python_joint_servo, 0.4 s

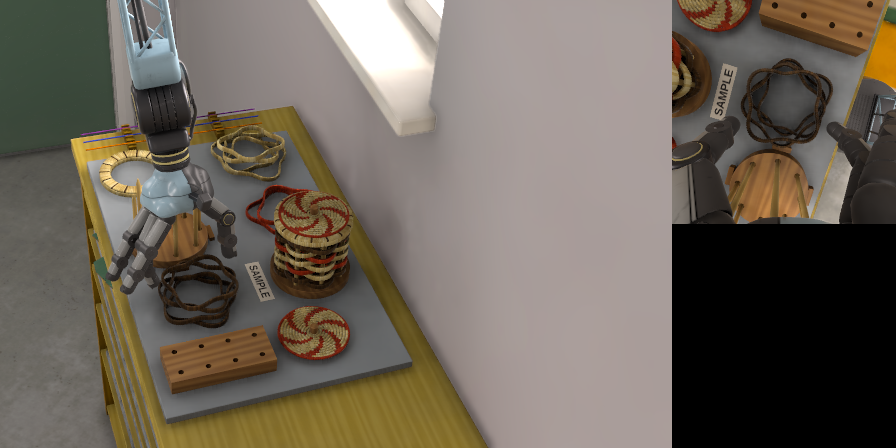R joints -26 70 -14 112 -58 5 -108, 575 30 73, 4 -31 -95, -99 -13 0, 120, tips 0 -73 176, 30 125 157, 0 71 178, -30 125 157. Torso joints 857. Base. Camera 119 -1235 1315, 38 66 -65, 89 -45 7
arm.servo_j([-0.458, 1.229, -0.250, 1.956, -1.016, 0.083, -1.892])
arm.gripper.move(0.120)
arm.move_thumb(0.000, -0.073, 0.176)
arm.move_index(0.030, 0.125, 0.157)
arm.move_middle(0.000, 0.071, 0.178)
arm.move_ring(-0.030, 0.125, 0.157)
torso.move(0.857)
base.move(0.000, 0.000, 0.000)

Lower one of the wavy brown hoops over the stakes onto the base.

arm.servo_j([-0.472, 1.259, -0.264, 1.940, -1.014, 0.064, -1.878])
